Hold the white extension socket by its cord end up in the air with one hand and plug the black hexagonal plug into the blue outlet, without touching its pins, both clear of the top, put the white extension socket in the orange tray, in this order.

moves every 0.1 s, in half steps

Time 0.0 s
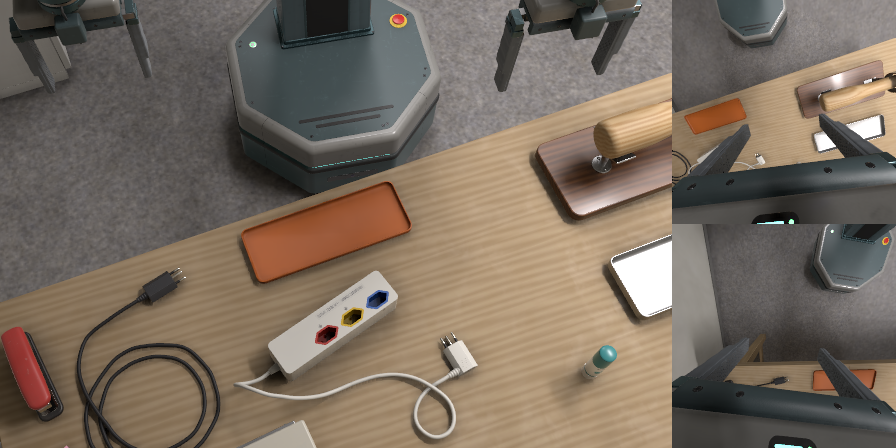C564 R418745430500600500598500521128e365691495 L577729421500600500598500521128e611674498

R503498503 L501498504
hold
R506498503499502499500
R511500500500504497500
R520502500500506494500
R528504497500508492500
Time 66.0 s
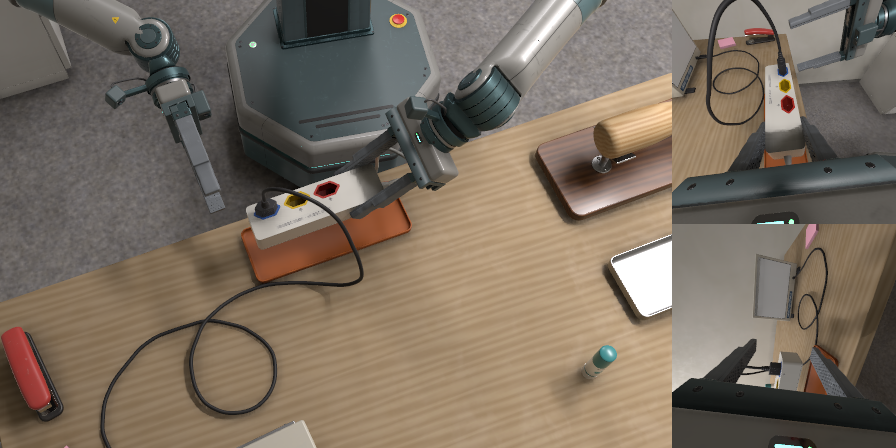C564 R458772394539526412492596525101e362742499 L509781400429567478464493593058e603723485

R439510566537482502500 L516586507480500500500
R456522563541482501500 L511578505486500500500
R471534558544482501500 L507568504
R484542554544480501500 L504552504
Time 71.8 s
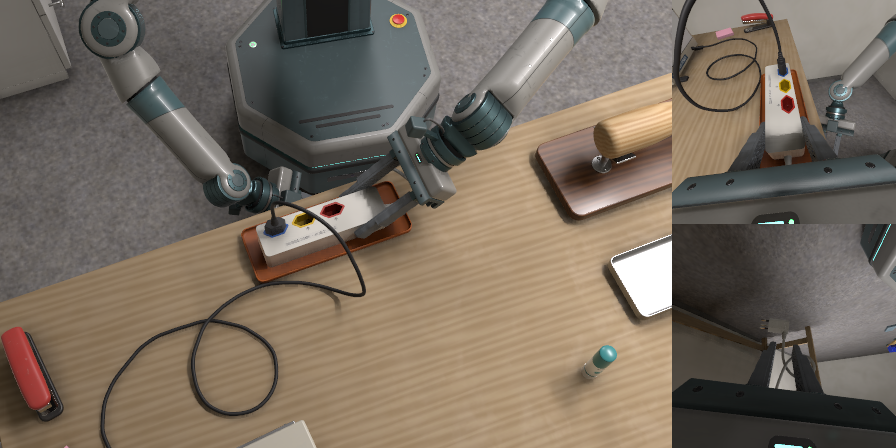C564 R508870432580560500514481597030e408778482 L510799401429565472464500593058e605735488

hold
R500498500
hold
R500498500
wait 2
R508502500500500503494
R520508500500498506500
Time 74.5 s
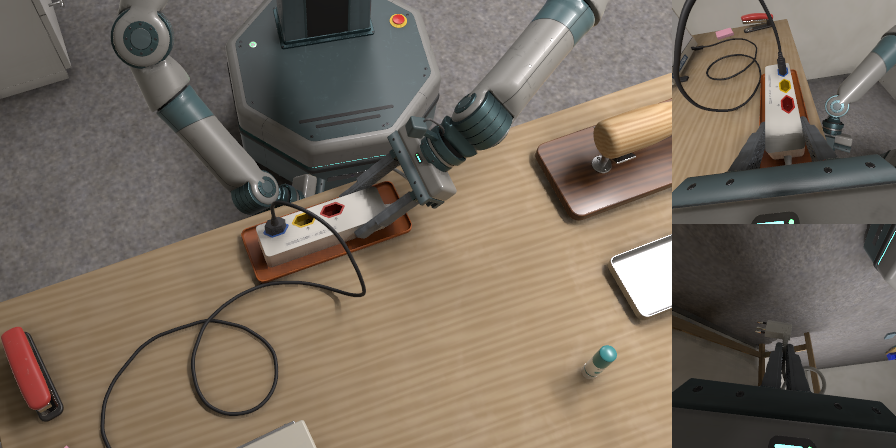C564 R518877433576565502512482598008e419781480 L510799401429565472464500593058e605735488

R454436545487484507500
R442418555485478510500
R435406559482476513500 L500500503500500500516
R436396552479470516500e426370464
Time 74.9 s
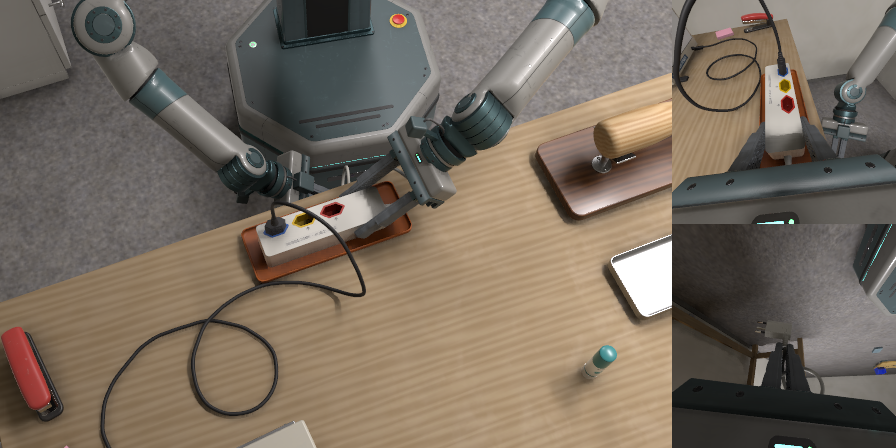C564 R509865440572569504503491600008e405766475 L510799401430565473464500593066e605735488

R440386542478468517500e443358461
R447378526475464517500e461350460
R451372516473462519500e473348465 L501494501
R455368509471460522500e478350473 L506486506
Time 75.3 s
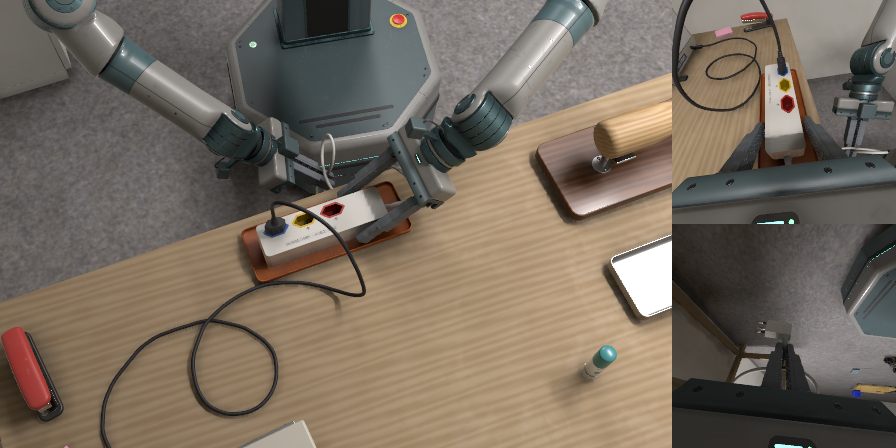C564 R500847445564576506485505599008e396742469 L510799401430565473464500593074e605735488

R456366505472460523500e483360483 L513472507
R458366501471460525500e472386500 L523450511
R462366496469460523500e473402508 L530428515
R469368489469460523500 L538410518
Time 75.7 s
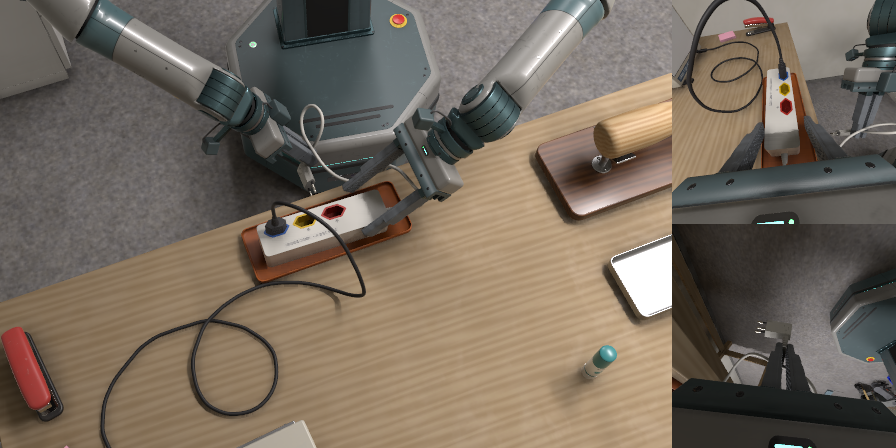C564 R493825446553585506462518591008e391721468 L513793402430565472463500593074e609731489

R478372482468460522500e497404503 L546406522
R491374472468460522500e514404497 L558408529
R499376466466458523500 L571416538
R506376462468458525500 L584424548
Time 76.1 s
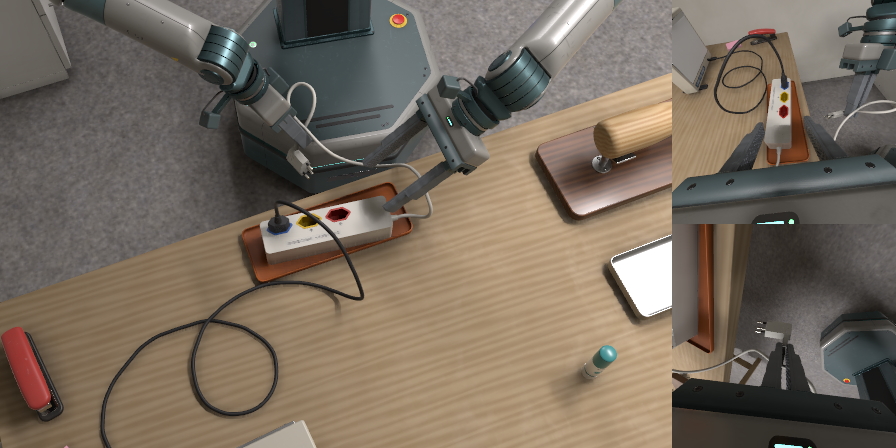C564 R490805442542591500441527576008e391705469 L522778406430565472463500593074e619722493

R509376459468458525500 L593432554
R518382453466460523500e547416492 L600436558e583466561
R526390444466460523500e562420488 L601438559
R541402434466460523500e576428482 L601438562
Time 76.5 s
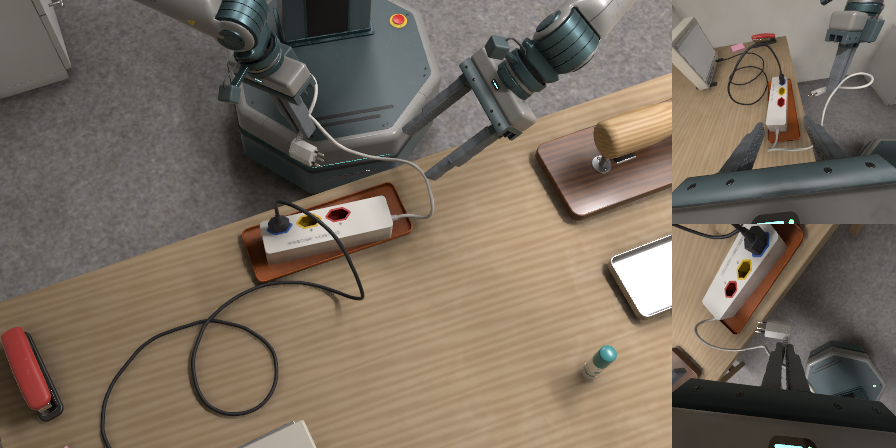C564 R492786434530595491422530554008e397691468 L538768414430565472463500593074e633715503

R554412427466458523500e589440477 L600440563
R565420418466458523500e599450476 L597442569
R569424414466460523500e603456477 L593448576
R572426411465460522500e603464480 L586452583
